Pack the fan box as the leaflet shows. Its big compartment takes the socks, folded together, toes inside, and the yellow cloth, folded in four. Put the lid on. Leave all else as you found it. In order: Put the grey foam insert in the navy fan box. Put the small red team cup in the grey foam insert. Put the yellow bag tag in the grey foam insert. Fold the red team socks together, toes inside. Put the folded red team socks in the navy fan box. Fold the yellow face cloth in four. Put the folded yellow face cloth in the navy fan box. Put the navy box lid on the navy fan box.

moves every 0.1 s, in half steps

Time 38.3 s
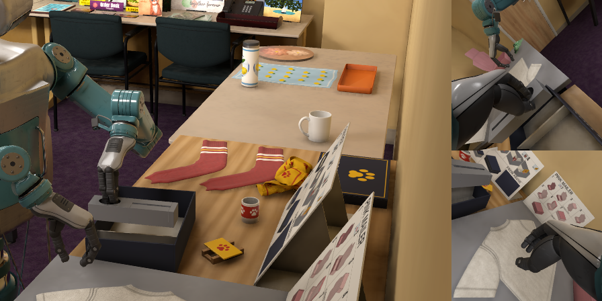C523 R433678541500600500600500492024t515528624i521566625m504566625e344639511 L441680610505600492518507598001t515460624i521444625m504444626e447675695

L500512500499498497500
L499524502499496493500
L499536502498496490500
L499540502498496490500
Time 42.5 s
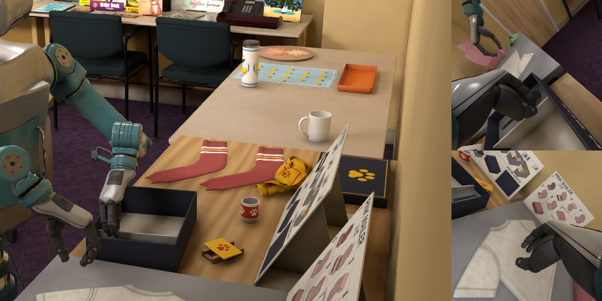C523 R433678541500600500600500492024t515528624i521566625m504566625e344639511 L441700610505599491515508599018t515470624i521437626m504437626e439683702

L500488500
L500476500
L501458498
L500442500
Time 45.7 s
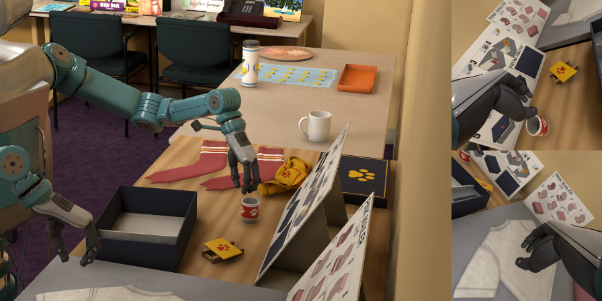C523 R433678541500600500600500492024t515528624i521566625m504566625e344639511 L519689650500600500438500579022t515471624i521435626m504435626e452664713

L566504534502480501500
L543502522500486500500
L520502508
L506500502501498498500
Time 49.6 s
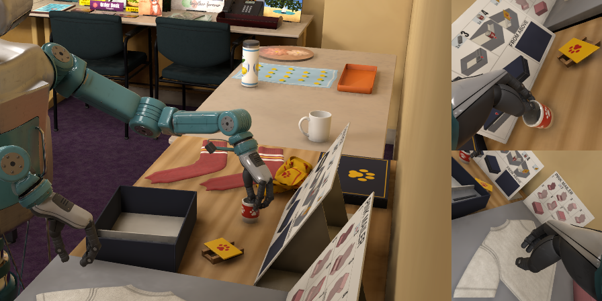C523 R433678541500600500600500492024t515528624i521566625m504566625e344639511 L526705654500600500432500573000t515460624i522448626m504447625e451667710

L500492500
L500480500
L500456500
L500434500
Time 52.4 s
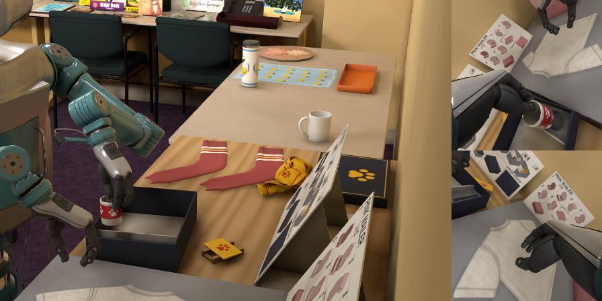C523 R433678541500600500600500492024t515528624i521566625m504566625e344639511 L444679600500600500426500568000t514461624i521448625m504448625e450666675

hold
hold
hold
hold
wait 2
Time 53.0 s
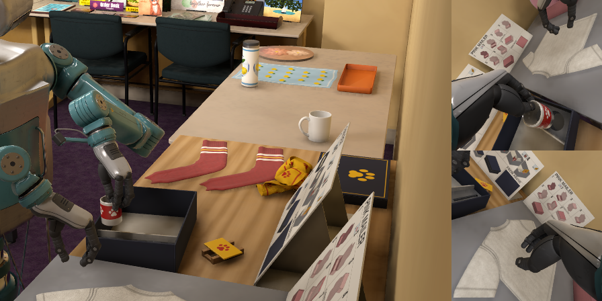C523 R433678541500600500600500492024t515528624i521566625m504566625e344639511 L444679600500600500426500568000t514461624i521448625m504448625e450667675

L500512500e506494507
L498526499501500503500e509490515
L499546497e503504519
L499560497501498503500e492520520
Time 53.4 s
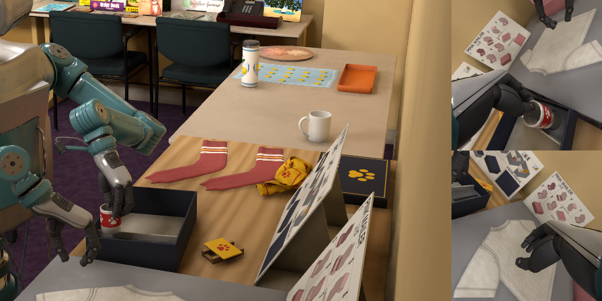C523 R433678541500600500600500492024t515528624i521566625m504566625e344639511 L444686599499600501426498567000t514461624i521448625m504448625e451666678

L500560500
L500548500
L500540500t502491497i500506498m500502500
L500538500
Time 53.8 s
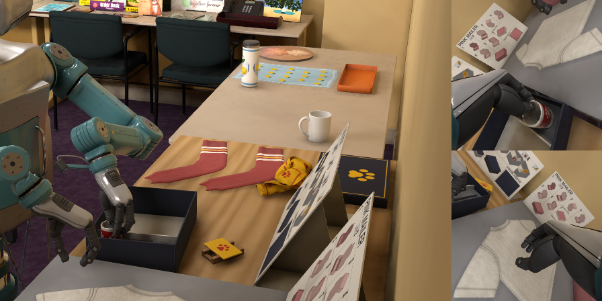C523 R433678541500600500600500492024t515528624i521566625m504566625e344639511 L444696599498600501426498567000t515461624i521448626m504448625e449671681

L500538500
L500536500
L500528500
L500518500
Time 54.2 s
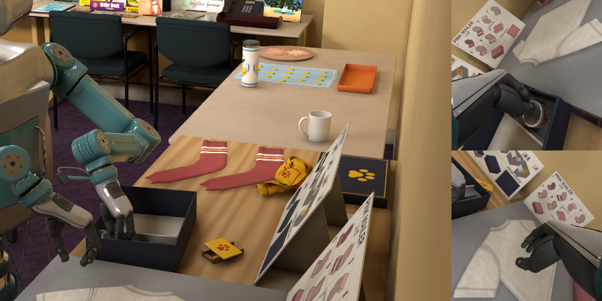C523 R433678541500600500600500492024t515528624i521566625m504566625e344639511 L444703599498600501426498567000t515461624i521448626m504448625e447674683

L498510499
hold
L500500500
hold
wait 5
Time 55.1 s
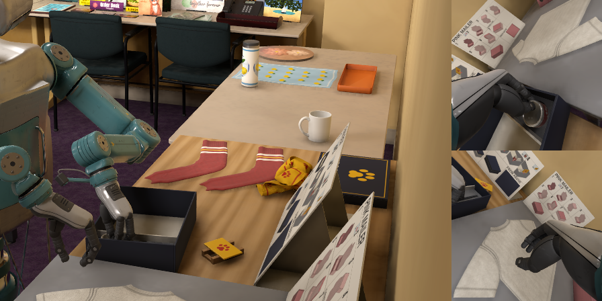C523 R433678541500600500600500492024t515528624i521566625m504566625e344639511 L444703599498600501426498567000t515461624i521448626m504448625e447674684

Lt501495499i500503499m500501499
Lt500499500i500501500m500501500
Lt500501500i500499500m500499500
Lt500502500i500498500m500498500
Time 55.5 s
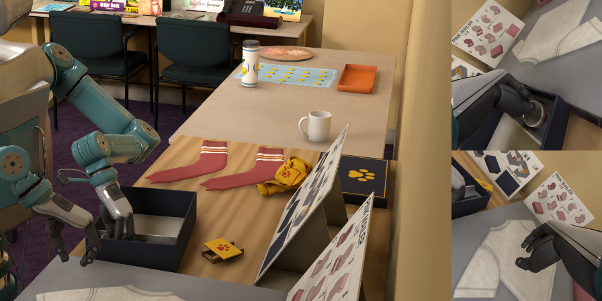C523 R433678541500600500600500492024t515528624i521566625m504566625e344639511 L444703599498600501426498567000t515462625i521447626m504447626e447674684

Lt500502500i500497500m500497500
Lt500503500i500497500m500497500
Lt500506500i500490499m500492500
Lt500504500i500489499
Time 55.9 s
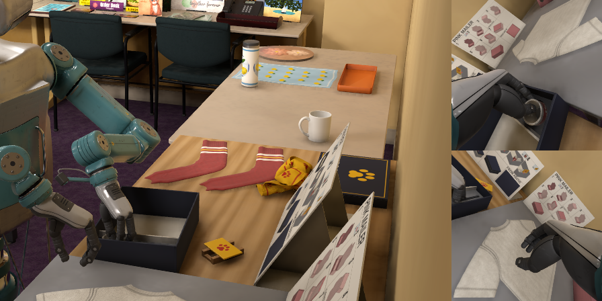C523 R433678541500600500600500492024t515528624i521566625m504566625e344639511 L444703600498600500426498567010t515467624i521443625m504441625e447674684

Li500489499
Li500492500m500499500
hold
Li500496501
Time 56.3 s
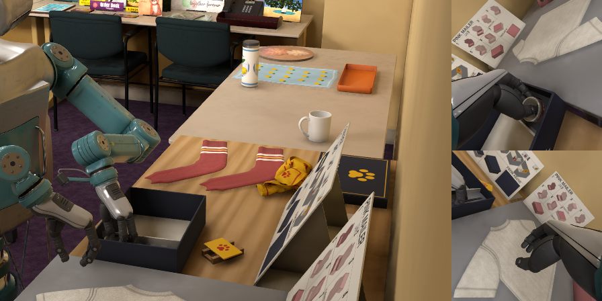C523 R433678541500600500600500492024t515528624i521566625m504566625e344639511 L444703600498600500426498567017t515468625i521435624m504437626e447674684

hold
Li500499501m501502499
hold
Li500501501
L498500499i501502501m500502499
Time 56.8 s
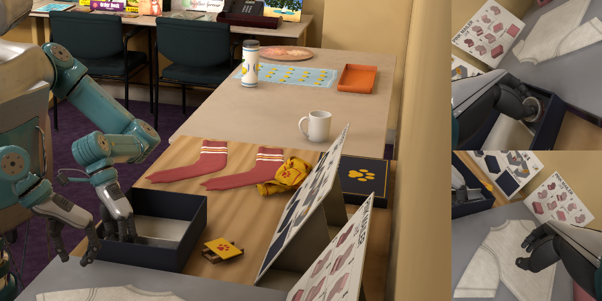C523 R433678541500600500600500492024t515528624i521566625m504566625e344639511 L444703599498600501426498567017t515468625i521435626m504437625e447674684

L498496499m500502499
L500482500i500503500
L500464500i500502499m500502500
L500446500m500501500
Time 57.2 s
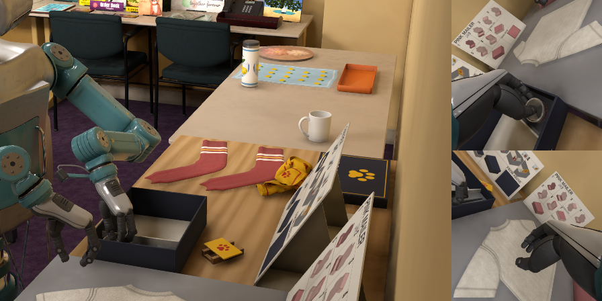C523 R433678541500600500600500492024t515528624i521566625m504566625e344639511 L444700599498600501426498567015t515468625i521438626m504439625e448673683

L500428500m500499501e520468478
L500428500e520464478
L500444500m500499500
L500466500
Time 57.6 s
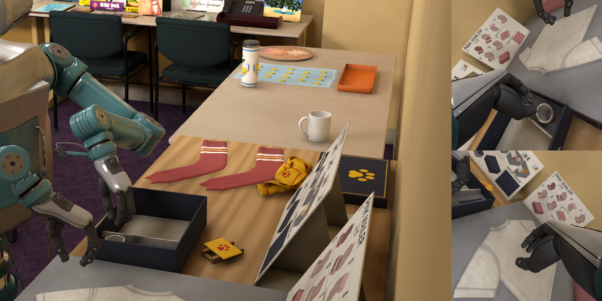C523 R433678541500600500600500492024t515528624i521566625m504566625e344639511 L444686599498600501426498567015t515468625i521438625m504438625e451667678

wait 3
L500500500
hold
hold
R505504513503502499500 L512500503500502500500t501506500i500495500m500494500
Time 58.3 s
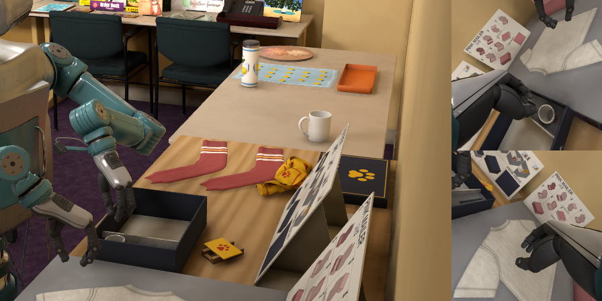C523 R433678541500600500600500492024t515528624i521566625m504566625e344639511 L444684599498600501426498567015t515468625i521438625m504438625e451666678

R514508530507506499500 L527502507500504500500t501511500i500489500m500489500
R524516556514512497500 L553502513500506500500t500516500i500485500m500485500
R534524575521516496500 L573502517500506500500t500517500i500483500m500483500
R538528590524520495500 L586502518498506499500t500518500i500483500m500482500
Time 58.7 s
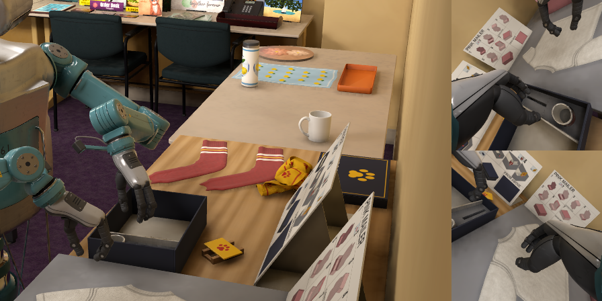C523 R439682554503599512599499483024t515528624i521566625m504566625e351644512 L456685602498600501429498570052t515486625i521419625m504419625e453665684

R541528593524522495500 L587504519498508499500t500518500i500482500m500482500
R541528595525520493500 L589504520500510500500t500517500i500483500m500483500
R540532592524520495500 L589504520501508498500t500516498i500485499m500484500
R532538578519516495500e548546535 L589504520499508497500
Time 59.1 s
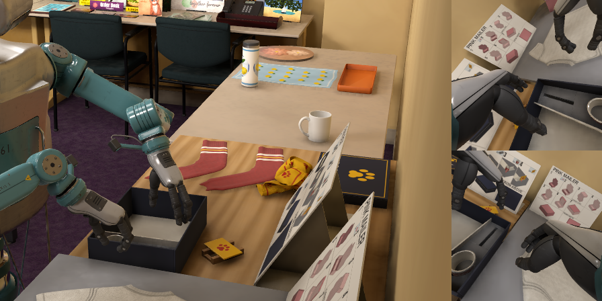C523 R448688574509596527595500469024t515528624i521566625m504566625e364654519 L475686606499600501433498574095t515508624i522397625m504397626e456662692

R526548563515512495500e532542533 L588504522498508499500i500496499
R515558541e514540528 L587504521498508499500
R508562527503502499500e503536523 L577508517499508497500t500501500
R504552521e503528519 L564518514499506497500
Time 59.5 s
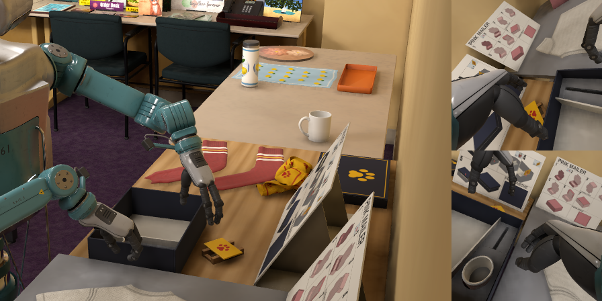C523 R451700582512594532594500465024t515528624i521566625m504566625e369663525 L492687610499600500438499578096t515511623i522395624m504395625e458659696

R505534524e508520516 L552526511498504499500
R506516528 L541532511500504500500
R507504531 L537534509500504500500
R507500531 L534534508501506498500
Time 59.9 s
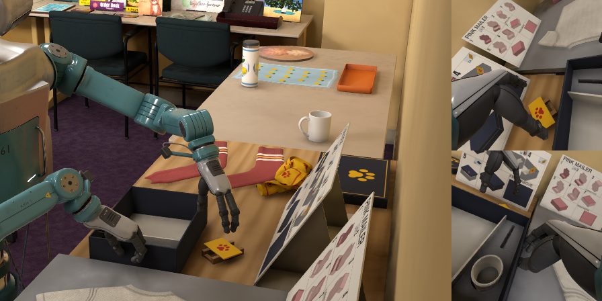C523 R452703588512594531594500465024t515528624i521566625m504566625e371666529 L501694612499600500440499580096t515511623i522395624m504395625e457659696

R507500531 L530532506
R506500528 L522524505500502500500
R505500524 L514516504498502499500
R504500517i500499500 L507506503
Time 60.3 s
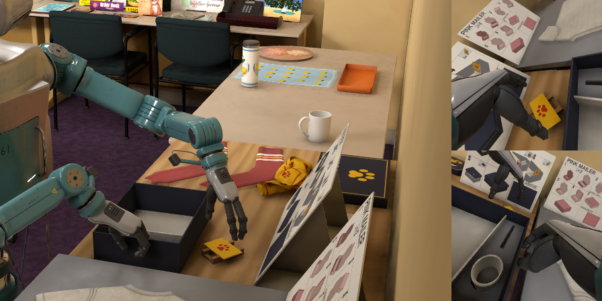C523 R454703594512594531594500465024t515528624i521566625m504566625e375668532 L505698613500600500442500582096t515511623i522395624m504395625e457660695

R501496507 L504502502500500500500
R499486497
R498474490 L500500500
R497454486490498502500
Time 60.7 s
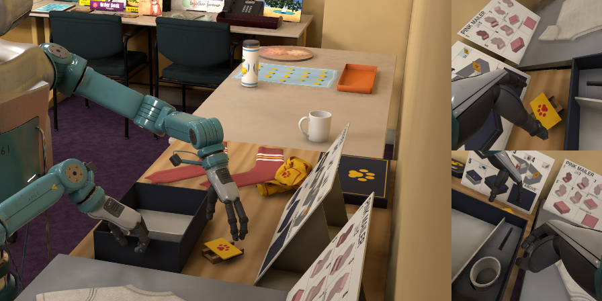C523 R453699593512594531594500465023t515528624i521566625m504566625e376667532 L505698613500600500442500582096t515511623i522395624m504395625e457660695

R497434481478494506500e536450491
R499418487465488511500i500501500e557432498
R498416488460484514500e567426511
R499432493465488511500e555440514
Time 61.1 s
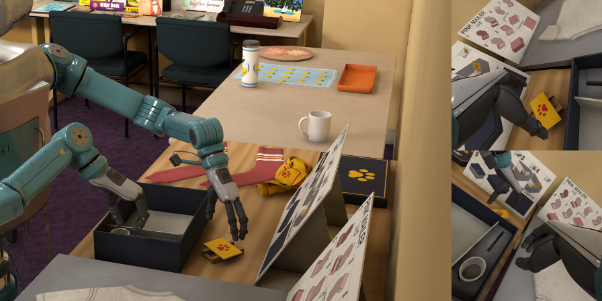C523 R453683589503600508596499473023t515528624i521566625m504566625e386655532 L505698613500600500442500582096t515511623i522395624m504395625e457660695

R500456496475492509500
R501480498
R500492500
hold
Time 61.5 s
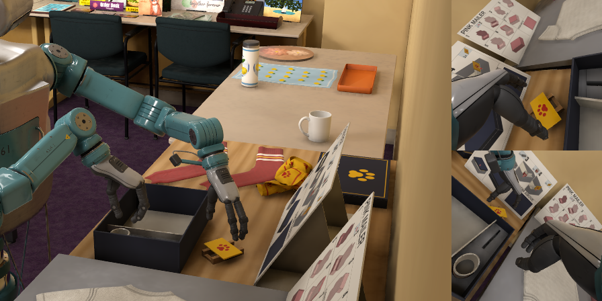C523 R452679588500600500597500475024t515528624i521566625m504566625e391649534 L505698613500600500442500582096t515511623i522395624m504395625e457660695

R500500500
hold
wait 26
L500512500
L500526500
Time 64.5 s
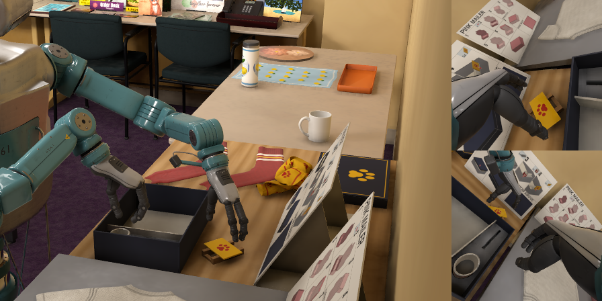C523 R452679588500600500597500475024t515528624i521566625m504566625e391649534 L505700613500600500442500582096t515511623i522395624m504395625e457660695

L500544500
L500554500
L500554500e492514499
L500542500
